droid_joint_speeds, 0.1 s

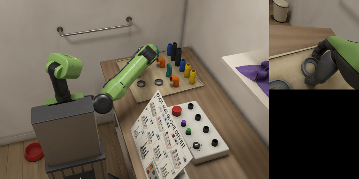R joints -45 126 73 50 94, 512 -442 29, -9 4 -100, 71 70 -4, 62, tips 15 8 125, 24 84 125, 7 84 125, -10 40 66. Torso joints 520. Base. Camera -895 -85 1187, 72 -19 -67, -27 -96 -2

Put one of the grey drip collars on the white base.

[0.00, 0.00, 0.01, -0.01, 0.00, 0.44, 0.000, 0.012, 0.000, 0.000, -0.016, 0.000, 0.000, -0.016, 0.000, 0.000, 0.000, 0.000, 0.000, 0.000, 0.000, 0.00]
